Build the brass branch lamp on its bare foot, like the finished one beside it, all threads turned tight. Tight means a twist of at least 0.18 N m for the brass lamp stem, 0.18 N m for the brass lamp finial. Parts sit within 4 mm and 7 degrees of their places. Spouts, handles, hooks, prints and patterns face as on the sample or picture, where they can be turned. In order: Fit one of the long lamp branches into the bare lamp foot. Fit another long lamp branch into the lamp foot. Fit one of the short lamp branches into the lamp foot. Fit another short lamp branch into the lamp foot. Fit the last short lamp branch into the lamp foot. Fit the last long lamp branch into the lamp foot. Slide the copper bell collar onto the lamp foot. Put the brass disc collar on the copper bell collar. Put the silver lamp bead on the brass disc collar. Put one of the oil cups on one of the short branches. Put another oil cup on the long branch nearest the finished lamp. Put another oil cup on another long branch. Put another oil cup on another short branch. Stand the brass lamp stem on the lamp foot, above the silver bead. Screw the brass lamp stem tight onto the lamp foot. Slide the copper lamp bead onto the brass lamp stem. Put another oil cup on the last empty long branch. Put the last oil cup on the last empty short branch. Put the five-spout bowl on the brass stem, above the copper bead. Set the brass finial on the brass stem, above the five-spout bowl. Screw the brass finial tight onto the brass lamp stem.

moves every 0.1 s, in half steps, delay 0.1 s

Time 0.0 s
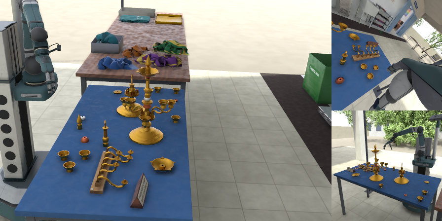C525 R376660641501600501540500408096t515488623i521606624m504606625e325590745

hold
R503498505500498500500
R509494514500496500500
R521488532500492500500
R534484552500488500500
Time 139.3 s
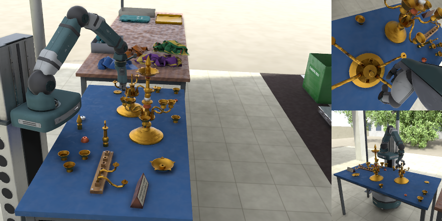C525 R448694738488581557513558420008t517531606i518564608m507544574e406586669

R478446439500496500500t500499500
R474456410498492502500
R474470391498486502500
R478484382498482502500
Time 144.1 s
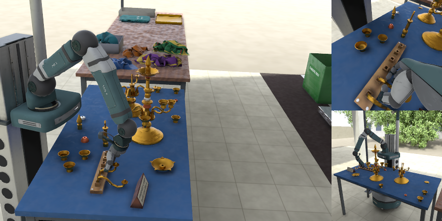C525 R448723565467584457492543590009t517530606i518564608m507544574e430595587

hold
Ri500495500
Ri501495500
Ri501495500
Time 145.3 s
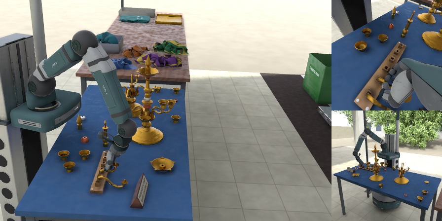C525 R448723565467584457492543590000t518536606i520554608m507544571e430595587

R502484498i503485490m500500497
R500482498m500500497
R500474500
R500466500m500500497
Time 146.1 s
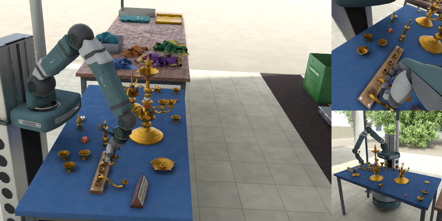C525 R448714565467584456492544590000t518536606i519554608m507544565e425589590

Rm500501499
hold
hold
R497494507498502500500
R496484517
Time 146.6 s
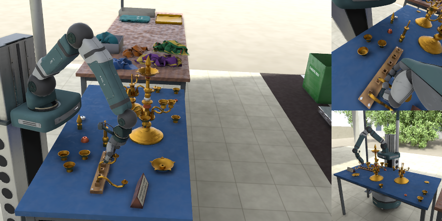C525 R448713565467584457492543590000t518536606i519554608m507545563e425589590

R495468534496502499500
R492456549494504499500
R488442568489506498500
R486432583487508499500
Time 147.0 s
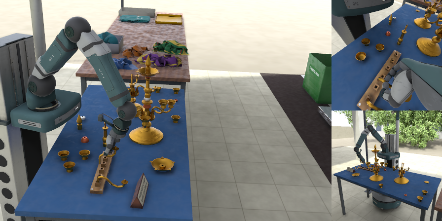C525 R447707572466582454494547588000t518536606i519554608m507545563e421583596

R485432591487508499500
R486434593487510497500
R489438597485510495500
R489442599486512493500
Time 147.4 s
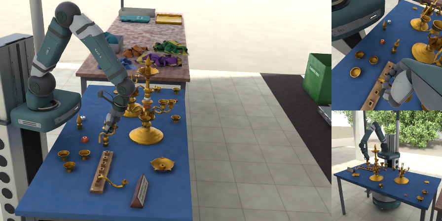C525 R445692592465578448500556583000t518536606i519554608m507545563e408572612

R493448600486514493500
R495454599488514490500
R499462597490514490500
R502468594491514488500
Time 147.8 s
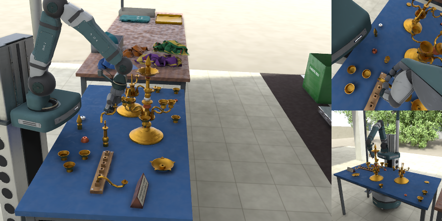C525 R443680616465574442511564576000t518536606i519554608m507545563e394567622

R509474596495516487500
R514478601497516486500
R517484607499516486500
R520490610501518485500
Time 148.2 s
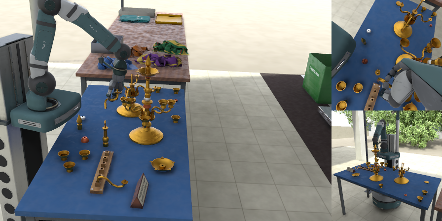C525 R444674639466574442526566570000t518536606i519554608m507545563e389566626

R523494612501518487500
R527498613504516489500
R529502614506516489500
R530506616508516488500
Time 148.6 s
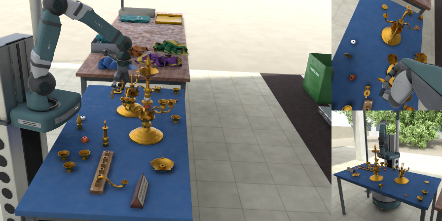C525 R449673664466578447540563567000t518536606i519554608m507545563e393567632

R531510614508516490500t502514493i504485488
R534512615508516490500
R536514615508514492500
R536518615508514492500
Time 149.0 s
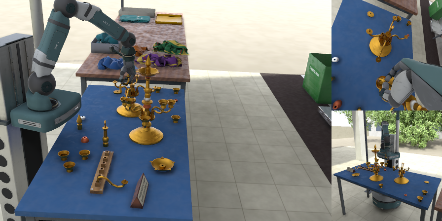C525 R456675690466583456552556564000t518536606i519553608m507545563e401572643

R535522613511512494500
R535522613509512494500
R536524609509512494500
R535528601509510496500
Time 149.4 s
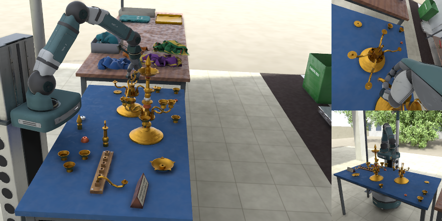C525 R463679715465586464560550562000t518536606i519553608m507545563e410581657

R525534576507506496500
R518538551505504497500
R510534525
R504528507
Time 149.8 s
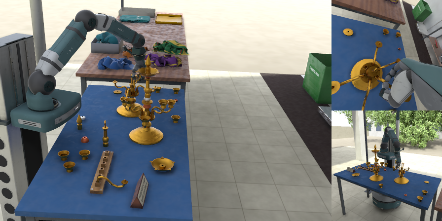C525 R469686732465589469564546561000t518536606i519553608m507545563e416591667

R500514500
hold
hold
R500506500500498500500
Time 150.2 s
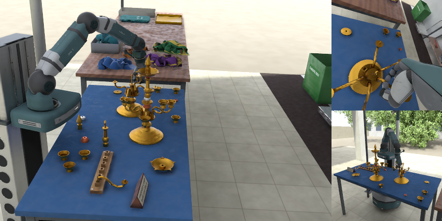C525 R469690733466589470565545561000t518536606i519553608m507545563e417593668

R502512500500494500500
R502514500
R500512500500498500500
R500508498
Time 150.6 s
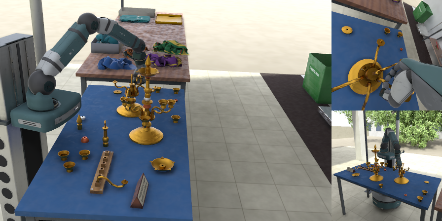C525 R469692733467589469563545563000t518536606i519553608m507545563e417594669

R500506498
hold
hold
hold
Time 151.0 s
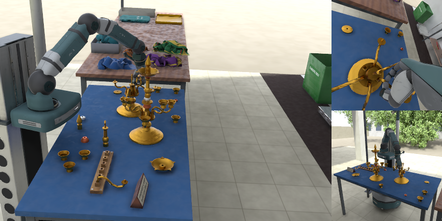C525 R469693733467589469563545563000t518536606i519553608m507545563e418594669

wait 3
R502500498
hold
hold
R505502495t502513494
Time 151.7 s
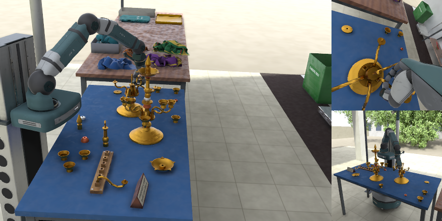C525 R469693733467589469563545563000t518536606i519553608m507545563e418594669

R507504492
R508508490500500500500
R508510490
R506512490
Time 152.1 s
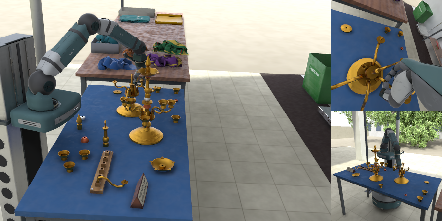C525 R470694732467589469563545563000t518536606i519553608m507545563e418595669

R507514492
R505514495
R503512497
R502508498
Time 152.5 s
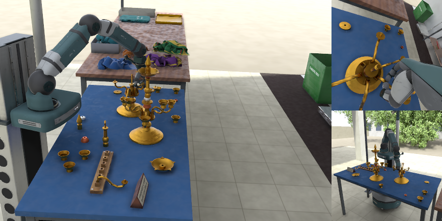C525 R471697731467589469563545563000t517536606i519554608m507545563e419596669

hold
hold
Rt502510496i503488492
Rt501503499i501496498
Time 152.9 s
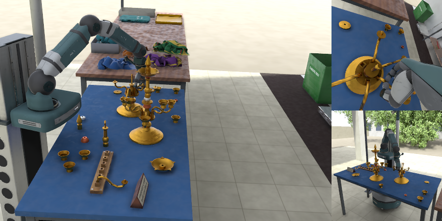C525 R471698731467589469563545563000t517536606i519554608m507545563e419596670

Rt500499500i500501500
Rt500497500i499503499
Rt500495500i499505499
Rt501492500i499510499m500499505
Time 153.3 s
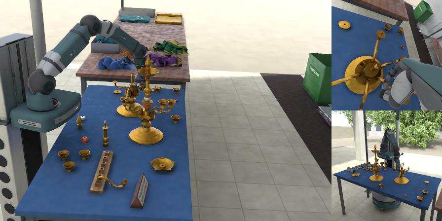C525 R471698731467589469563545563001t517534606i519556608m507545563e419596670

Rt501494501i499508500m500498507
Rt501500500m500498508
Rt500502500i500501500m499500506
Rm499501504
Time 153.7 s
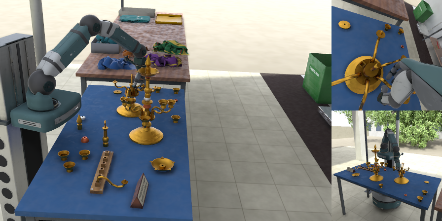C525 R471698731467589469563545563010t518529606i518564608m507543571e420596670

Rt500501500
Rm500500502
hold
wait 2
R500490500
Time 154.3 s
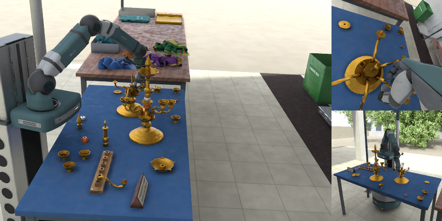C525 R471698731467589469563545563009t518530606i518564608m506543574e420596670

R500476500
R500462500
R497450495
R487436476
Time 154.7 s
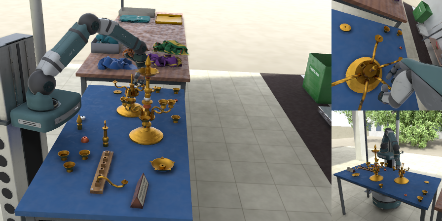C525 R471692731467589469563545563009t518530606i518564608m506543574e418594669

R474426455t500499500
R464426428498498500500
R461436406496498501500
R462450392494496501500
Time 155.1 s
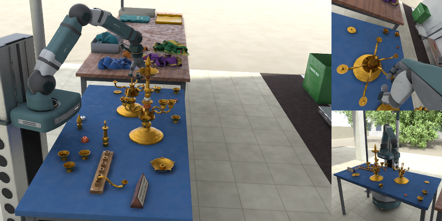C525 R465677719468589468563545563009t517530606i518564608m506543574e411583659

R462464385494496501500
R466474383493494504500
R469480380493492504500
R473488377493492504500
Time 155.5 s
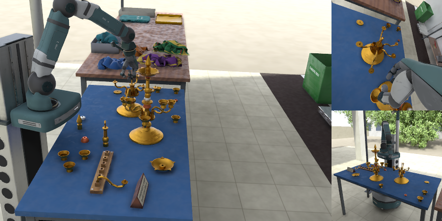C525 R457669693468588464560548563009t517529606i518564608m506543574e399571643

R476496374491492506500
R478502374492490508500
R481506375492488508500
R484510374492488510500
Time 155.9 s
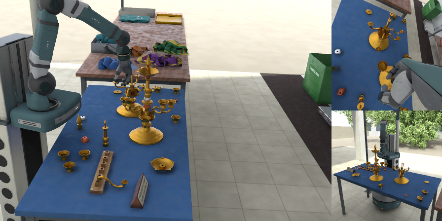C525 R451668666468584457554554564009t517529606i518564608m506543574e389566630

R486516374492486510500
R488522374494486511500
R489524375497486513500
R492528379499484513500
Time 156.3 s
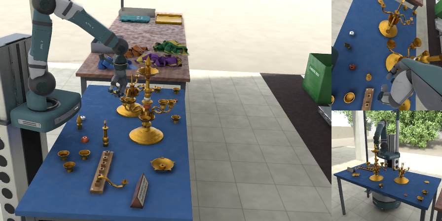C525 R448672639467580450544560567009t517529606i518564608m506543574e384565624

R495532384501484514500
R495534386503484514500
R497538386505482515500
R500542387509482514500
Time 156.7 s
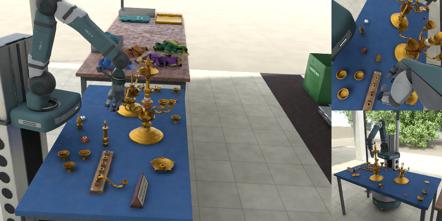C525 R446679612465577446529563572009t517529606i518564608m506543574e389566621

R502548389511482514500
R504550389513480512500
R504552390515480511500
R505556392517482511500
